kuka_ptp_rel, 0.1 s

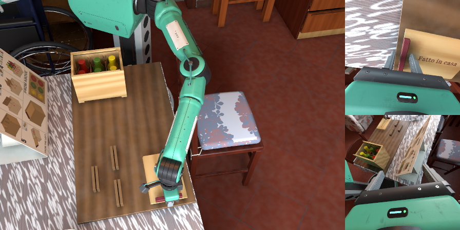R joints 25 64 20 125 -67 94 -13, 427 -342 378, 35 68 -64, 88 -48 -2, 110. L joints 88 44 -111 42 -74 74 -61, 729 561 43, 1 0 -100, -84 -55 -1, 40. Torso joints 567. Base. Camera 1262 758 1281, -57 -21 -79, -37 93 2

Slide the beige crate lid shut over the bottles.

L: PTP_REL {A1 -0.07, A2 -0.15, A3 0.04, A4 -0.31, A5 0.07, A6 0.12, A7 -0.17}
L: GRIP(0.0)
